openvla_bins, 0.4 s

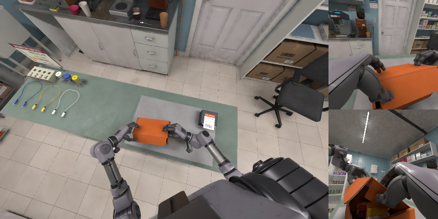R 5 147 724, -91 8 40, -29 -82 -49, 20, tips 16 26 124, 22 61 125, 5 61 125, -12 41 60, -27 39 54. L -176 152 705, 63 27 73, -12 96 -25, 63, tips 16 -9 124, 24 -86 125, 5 -88 125, -11 -40 66, -27 -38 59. Base. Camera 869, 0 -36 -93

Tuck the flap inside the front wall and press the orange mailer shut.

128 128 128 128 128 128 51 128 124 129 128 130 128 128 129 128 128 128 127 128 128 127 128 127 131 156 132 126 126 128 124 128 128 131 128 128 132 128 128 128 126 128 128 126 128 128 128
